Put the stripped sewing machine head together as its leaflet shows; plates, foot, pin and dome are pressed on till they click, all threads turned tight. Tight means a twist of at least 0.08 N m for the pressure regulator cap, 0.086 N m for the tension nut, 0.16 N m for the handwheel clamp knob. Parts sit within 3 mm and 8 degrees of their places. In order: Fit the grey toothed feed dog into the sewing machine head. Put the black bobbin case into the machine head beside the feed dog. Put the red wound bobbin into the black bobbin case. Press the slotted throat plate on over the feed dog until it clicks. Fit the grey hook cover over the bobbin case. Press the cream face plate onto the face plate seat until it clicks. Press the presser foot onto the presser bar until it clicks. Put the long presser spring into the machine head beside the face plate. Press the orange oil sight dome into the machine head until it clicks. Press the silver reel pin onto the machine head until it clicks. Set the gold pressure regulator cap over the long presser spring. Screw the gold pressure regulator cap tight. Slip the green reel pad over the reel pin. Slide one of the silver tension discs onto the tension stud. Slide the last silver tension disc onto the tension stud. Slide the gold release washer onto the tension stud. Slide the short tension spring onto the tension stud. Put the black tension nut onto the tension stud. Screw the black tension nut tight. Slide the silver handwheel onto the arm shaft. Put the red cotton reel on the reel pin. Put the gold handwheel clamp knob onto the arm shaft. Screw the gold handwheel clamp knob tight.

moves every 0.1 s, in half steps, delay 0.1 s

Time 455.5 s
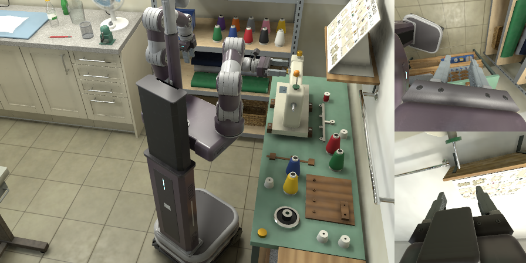C543 R597762630594496467533497594071e531715603 L484780694506599512550487586044e452692634

B514509436
B515510432
R500500500 B516510427
B518510423
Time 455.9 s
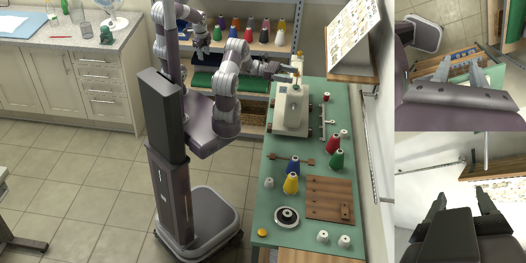C543 R602762616587496451549498587071e532715601 L502780698508599511564487576044e459692643

B518511420
B518511420
B518511419
B519511418
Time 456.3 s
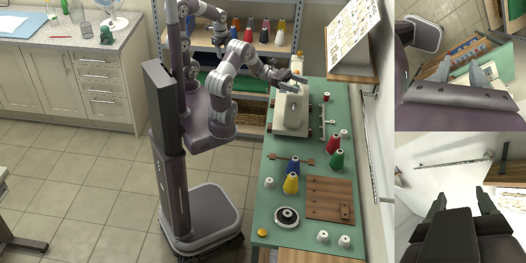C543 R606762593571496429571498571071e535715596 L531780698510599508582487556044e477692658

B519512418
B518511421
B517510425
B516510429
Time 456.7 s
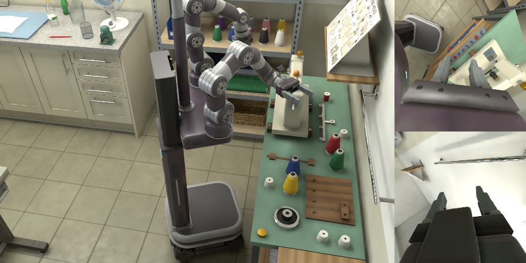C543 R604762574554496416584498554071e535715593 L554781693512599506592487537044e490692664

B515510432
B514509437
B512508444
B511507451
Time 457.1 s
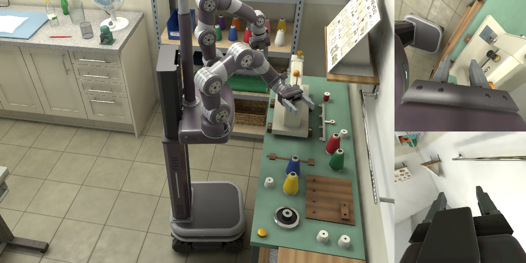C543 R598762554533496406594498533071e535715588 L576780682513599503598487515044e509692668

B509506458
B508505464
B506504473
B504503482
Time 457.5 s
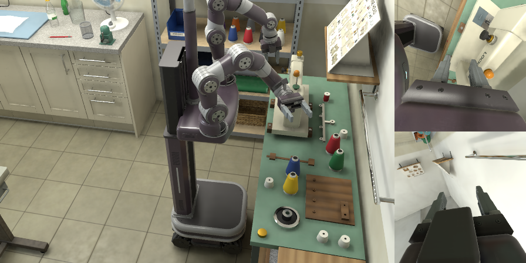C543 R593762544521496402598498522071e535715586 L587780674513599501599487503044e518692669

B502501491
hold
hold
hold
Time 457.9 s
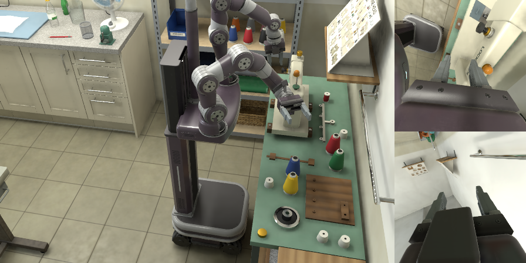C543 R592762542519496402598498519071e535715586 L589780672513599501599487501044e519692668

hold
hold
R501510493503498503500
R505522483506494505500e508492497 Le499500499
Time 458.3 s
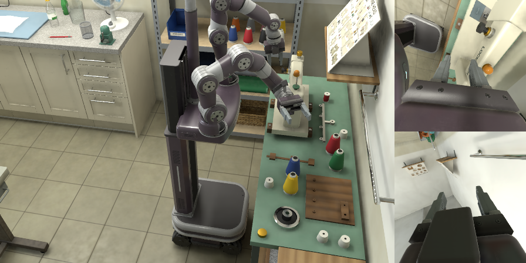C543 R592763542520497402598498520071e535715585 L589780672513599501599487501044e519692668

R507542468509488511500e515486492 Le500502500
R510560455514482515500e510494482
R511574448517478517500e513496477 Le500502500
R510578447518478519500e514500472
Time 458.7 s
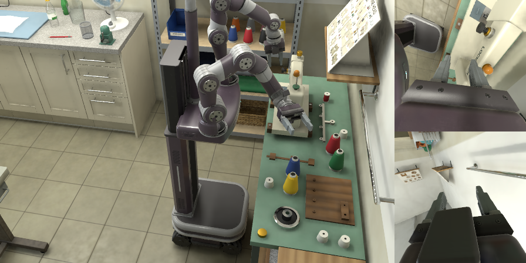C543 R594773535529506405595504529071e537714583 L589780672513599501599487501044e519692668

R510580450521478519500e508504467
R508578451521478519500e506506466
R506574454520478520500
R503572457521478521500
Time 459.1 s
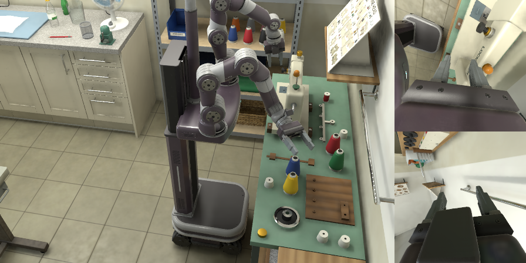C543 R596792522543527414587513547071e540715575 L589780672513599501599487501044e519692668

R500570460521478521500
R498566463522478520500
R497562468522480520500
R494560471521480521500
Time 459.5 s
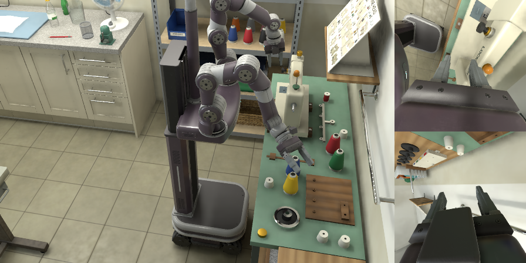C543 R597805515549545425578516561071e540716568 L589780672513599501599487501044e519692668

R491558471521480521500
R490554472521482521500
R487550475521482524500
R487546478521482524500
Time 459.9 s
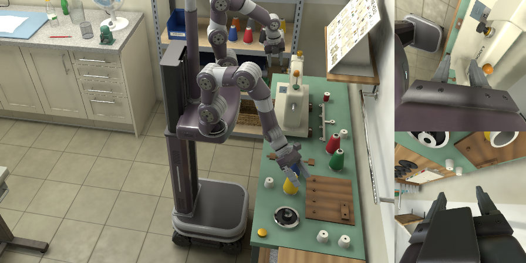C543 R595818509550564441565517574071e540719559 L589780672513599501599487501044e519692668

R485542481520484523500
R483538483520484523500
R483538483521484524500
R482536481520486526500e496524475 Le499500501
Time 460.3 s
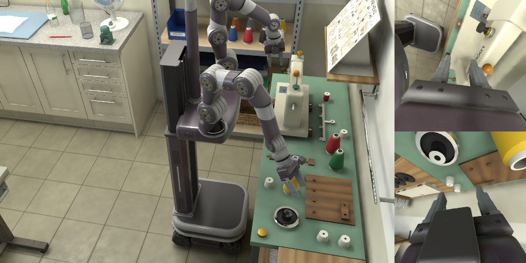C543 R592828504543580458552516584071e540721551 L589780672513599501599487501044e519692668

R479532481518486524500e481544491 Le500498500
R479530487520486523500e487544488 Le501498501
R477530490520486523500
R477530487518486524500
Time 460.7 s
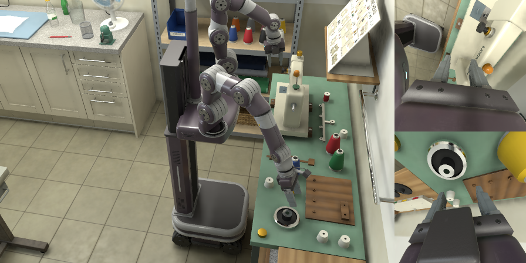C543 R587837500529593478539510592071e538730545 L589780672513599501599487501044e519692668

R478530486519486527500
R477530487519486527500
R477526487516488525500
R480522490513488522500
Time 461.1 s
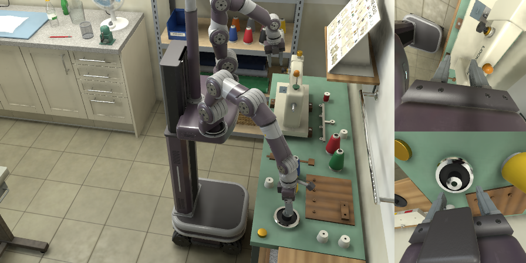C543 R582843497511599493527503596071e543736537 L589780671513599501599487501044e519692668

R484516494508492518500
R487510497506496514500
R493504499503496508500
R496502499502498504500
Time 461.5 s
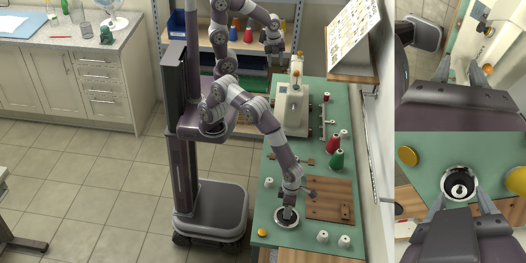C543 R580846496501600499522501597071e546740533 L589780671513599501599487501044e519692668

hold
hold
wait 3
R499496504
hold
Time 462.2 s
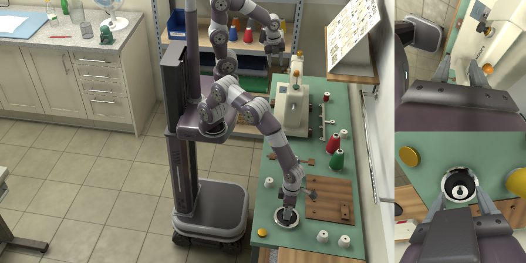C543 R580847496500600500522500597071e546740533 L589780671513599501599487501044e519692668

hold
hold
R500506500500500500488
R500514497500500500483
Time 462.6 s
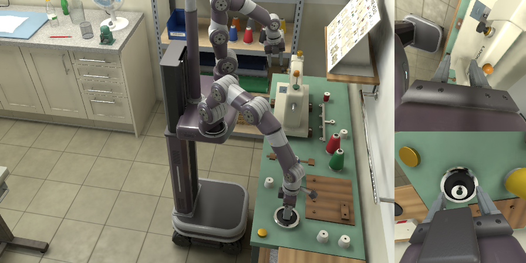C543 R580846496500600500522500597068e546740533 L589780671513599501599487501044e519692668

R501522496
R501524499
R500522500
R499520501
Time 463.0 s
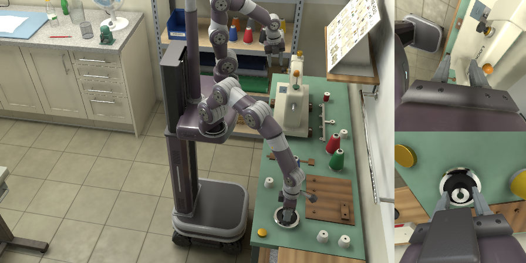C543 R580852495500600500522500597054e548744532 L589780671513599501599487501044e519692668

R499514501
R499510501
hold
hold
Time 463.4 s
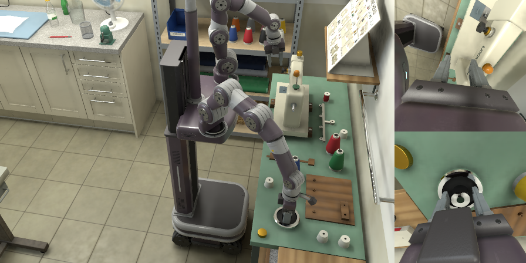C543 R580855495500600500522500597054e548747531 L589780671513599501599487501044e519692668

hold
R499498501500500500460
R499498501500500500460
R499498501500500500460
R499498501500500500490
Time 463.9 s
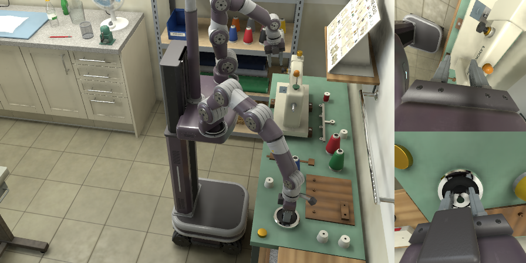C543 R580855495500600500522500597039e549747531 L589780671513599501599487501044e519692668

R499496501500500500490
R499488501500500500490
R499480501
R500472500
R499470501
R499470501
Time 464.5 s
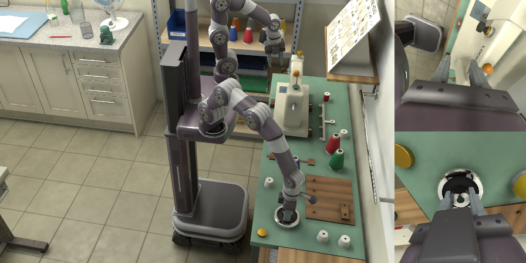C543 R580853495500600500522500597039e548745531 L589780671513599501599487501044e519692668

R499478501
R500488503
hold
R499492501
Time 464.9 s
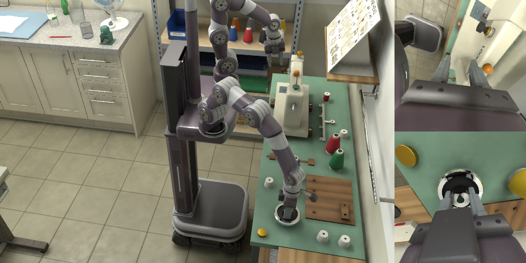C543 R580849495500600500522500597039e547742532 L589780671513599501599487501044e519692668

hold
hold
hold
R506492505497496497500
R513488509493492496500
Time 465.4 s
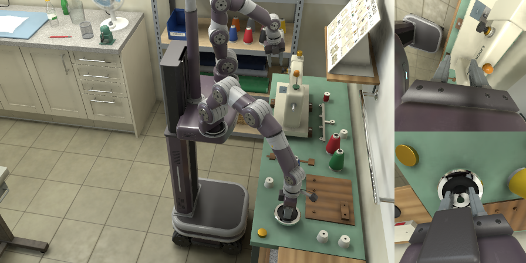C543 R580849495500600500522500597039e547742532 L589780671513599501599487501044e519692668

R526482515488486492500
R538478523484482488500
R544474526479478487500
R548472527479476484500
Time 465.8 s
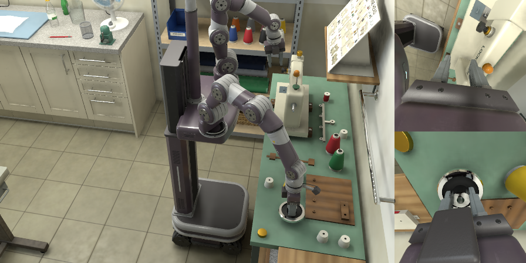C543 R586847498506599492513508599039e548739537 L589780671513599501599487501044e519692668

R547472528481476483500
R544472529481476483500
R543472530482474484500
R543472533482474481500
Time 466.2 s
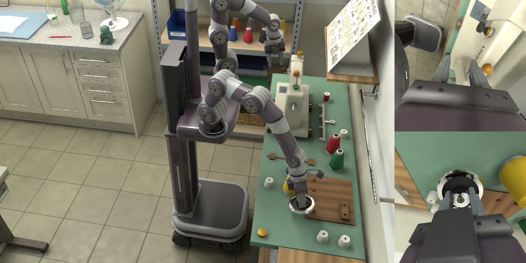C543 R598842504522595477494525597039e548735546 L589780671513599501599487501044e519692668

R540474533483474480500
R535474533485474481500
R533476535486472482500
R531478538486472482500
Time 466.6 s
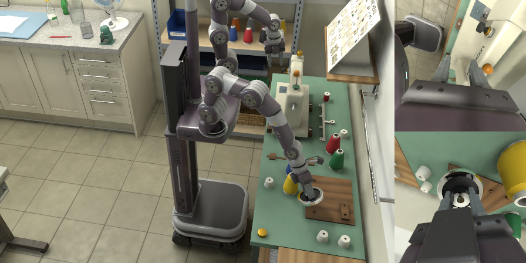C543 R606838510538588472482536591039e546733551 L589780671513599501599487501044e519692668

R529478539488472481500
R527480542489472479500
R524480545489472479500
R521480545490472481500
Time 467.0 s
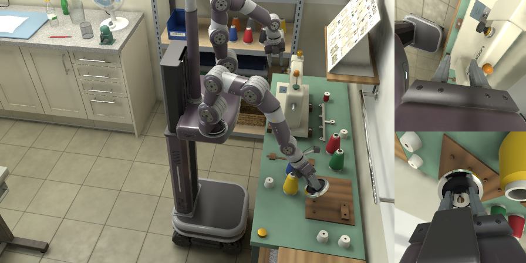C543 R614834520558578475468550580039e546731554 L589780671513599501599487501044e519692668

R518480546492470482500
R514482544493470481500
R513482543494470479500
R513482543496470480500
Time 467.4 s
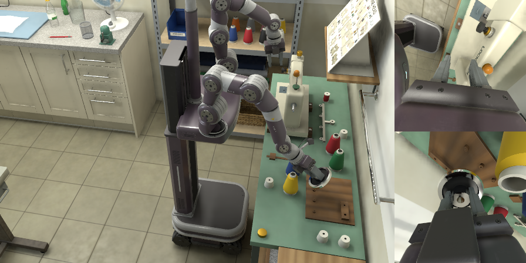C543 R617831529571569484459558570039e546730555 L589780672513599501599487501044e519692668

R510482543497470482500
R507482544497468482500
R505482542497468482500
R504482541499468480500
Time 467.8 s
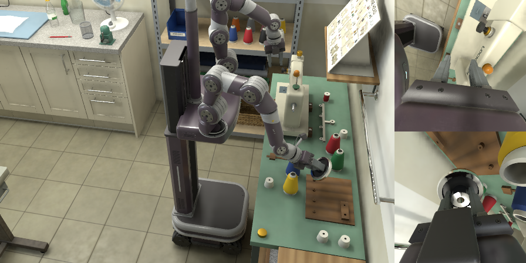C543 R620827539582558501453566558039e546732554 L589780672513599501599487501044e519692668

R503482542500468482500
R501482541500468482500
R500482540500470482500
R500482540502470480500
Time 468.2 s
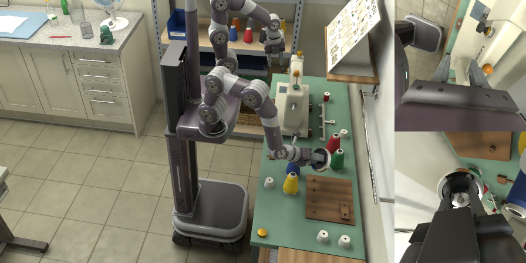C543 R621824550586545524449573545039e548735550 L589780672513599501599487501044e519692668

R497482540503468481500
R495480539502468483500
R494480537503470481500
R494482537503470481500
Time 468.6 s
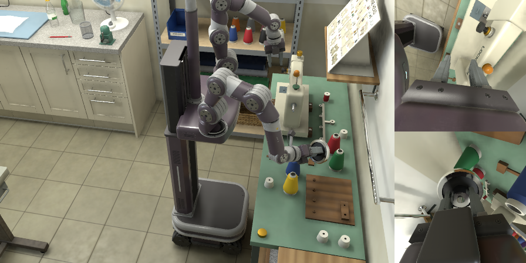C543 R621821558583535543449578535039e549737548 L589780672513599501599487501044e519692668

R492482539503468481500
R491480537503468481500
R489482536503470481500
R489482536505470483500
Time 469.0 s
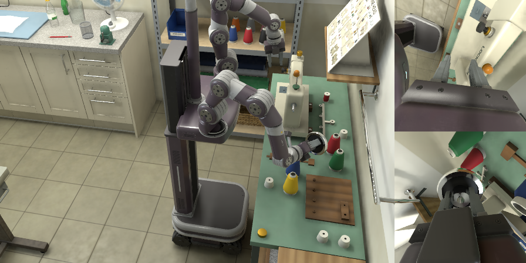C543 R619817567572522565453585524039e553743546 L589780672513599501599487501044e519692668

R489482536505470483500
R488482535505470483500
R488482535505468483500
R485482535505468483500e514526505 Le501500501
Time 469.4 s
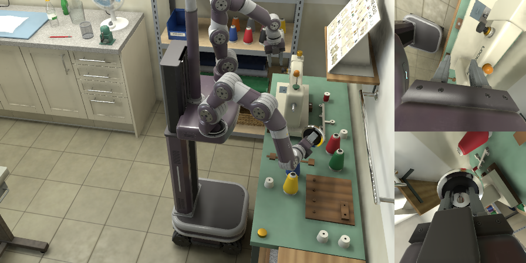C543 R617814575557512581459590516039e557747545 L589780672513599501599487501044e519692668

R485482535505470483500
R485482535505470483500
R485484532505470483500
R486486528505474486500
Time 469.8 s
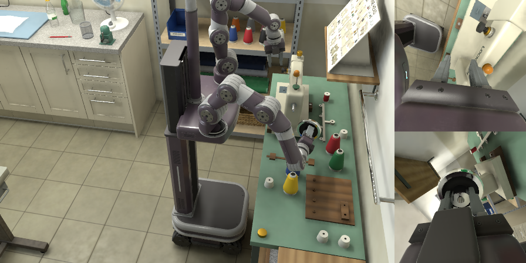C543 R614811582539505592466594510039e559751547 L589780672513599501599487501044e519692668

R489488522504480490500
R492490515504486493500
R494490510502490494500
hold
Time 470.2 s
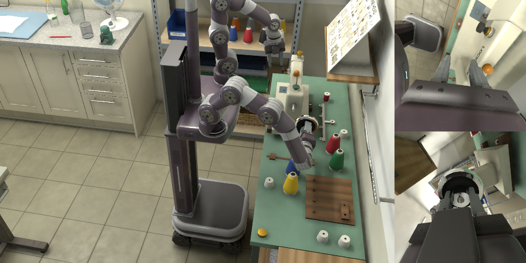C543 R612809587524500597473596507039e563754548 L589780672513599501599487501044e519692668

R497494503501498499500
hold
R499496501503500500500
R497496500
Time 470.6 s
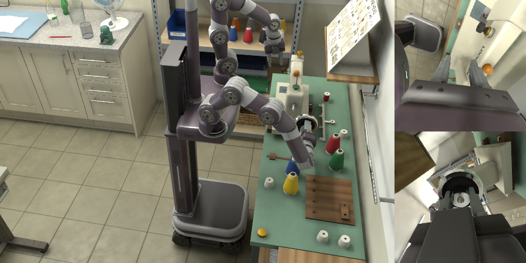C543 R612809587521500598474596506039e563754548 L589780672513599501599487501044e519692668

R496496502
R489494509
R481490521
R469486534
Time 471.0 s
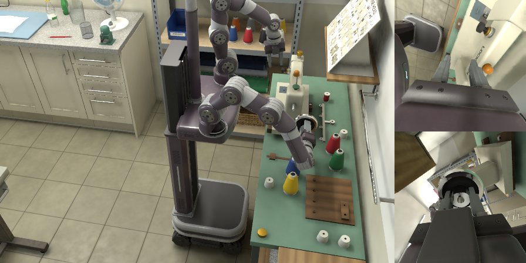C543 R611809588522499598473596507039e563754549 L589780672513599501599487501044e519692668

R460482545
R456482549
R459482546
R472488537
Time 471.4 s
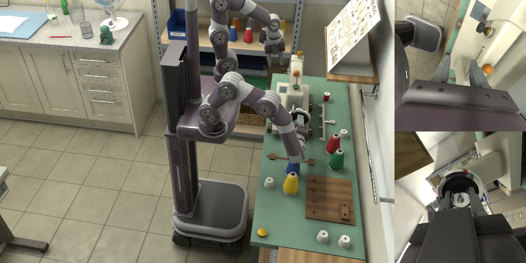C543 R603806598522499598474596507039e559746555 L589780672513599501599487501044e519692668

R487492526
R497494519
R499496513
R501496511
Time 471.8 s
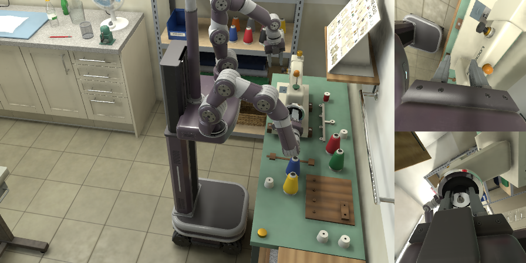C543 R601805604522499598473596507039e559745558 L589780672513599501599487501044e519692668

R499496513
R499496513
R499496510
R500496506
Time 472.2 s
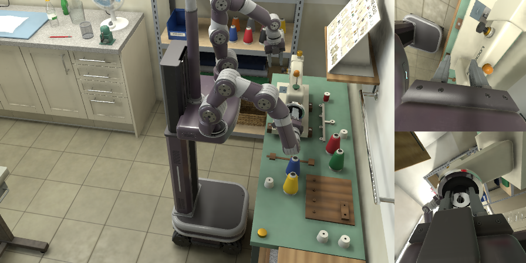C543 R601805606522499598473596507039e559745559 L589780672513599501599487501044e519692668

hold
hold
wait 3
R496496499
hold
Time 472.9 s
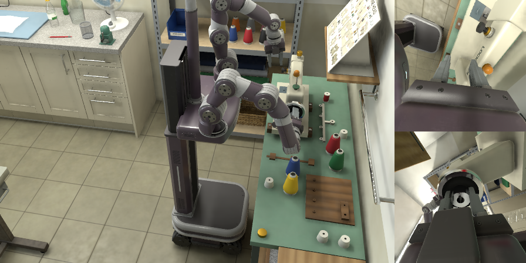C543 R602805607522499598473596507039e559745559 L589780672513599501599487501044e519692668

hold
hold
R499496510
R500496518
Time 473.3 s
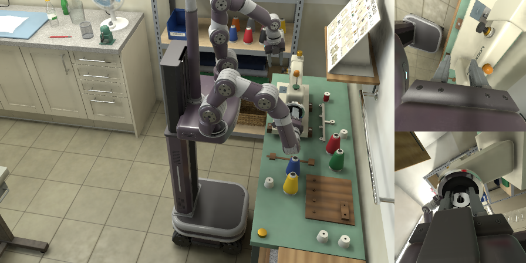C543 R602805607522499598473596507039e559745559 L589780672513599501599487501044e519692668

R502496525
R503496530
R503496527
R501496520
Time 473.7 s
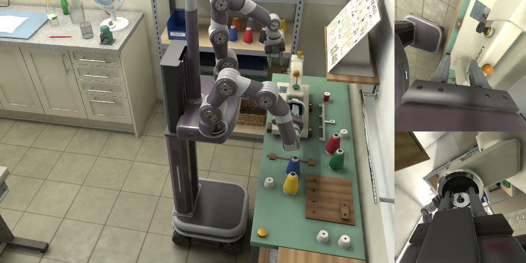C543 R603805612522499598473596507039e560744562 L589780672513599501599487501044e519692668

R499496513
R499496510
hold
hold
